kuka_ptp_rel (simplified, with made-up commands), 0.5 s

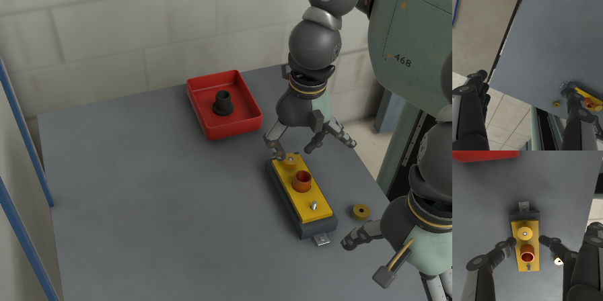R joints 131 27 -108 131 -68 28 38, 377 -91 83, 1 0 -100, -91 41 -1, 37, tips 0 -28 144, 23 98 133, 0 26 146, -23 100 131. L joints 144 27 -129 98 -75 44 -119, 523 199 183, 0 0 -100, 0 -100 0, 126, tips 0 76 145, 23 -74 147, 0 -74 147, -23 -74 147. Torso joints 604. Base. Camera 915 284 785, -47 -48 -74, -73 68 2

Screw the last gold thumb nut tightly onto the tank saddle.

R: PTP_REL {A1 -1.81, A2 -14.85, A3 4.20, A4 -6.13, A5 4.01, A6 -0.11, A7 -4.30}
R: GRIP(36.7)
R: SET_index({index_x 0.0, index_y -0.5, index_z -0.6})
R: SET_ring({ring_x 0.0, ring_y 1.1, ring_z -1.1})
L: PTP_REL {A1 -0.06, A2 -0.02, A3 0.05, A4 0.08, A5 0.05, A6 -0.08, A7 0.14}
